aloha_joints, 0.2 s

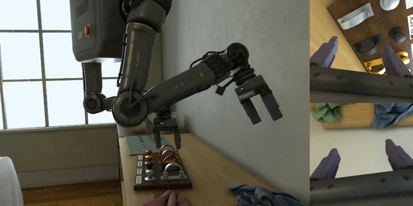R joints -24 5 30 139 -1 -99 0, 285 -480 327, 21 -39 -90, 42 86 -27, 94. L joints -4 3 -46 103 -50 -93 116, 246 -53 157, 9 -6 -99, -35 93 -9, 91. Torso joints 604. Base. Camera -396 -874 448, 57 81 -9, 82 -58 -3
[-0.076, 0.050, -0.795, 1.803, -0.875, -1.623, 2.033, 0.97, -0.418, 0.082, 0.528, 2.421, -0.014, -1.721, 0.005, 1.00, 0.604, 0.000, 0.000, 0.000]

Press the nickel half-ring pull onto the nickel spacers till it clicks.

[-0.137, 0.014, -0.715, 1.840, -0.831, -1.699, 2.214, 1.00, -0.420, 0.083, 0.526, 2.420, -0.015, -1.720, 0.009, 1.00, 0.604, 0.000, 0.000, 0.000]
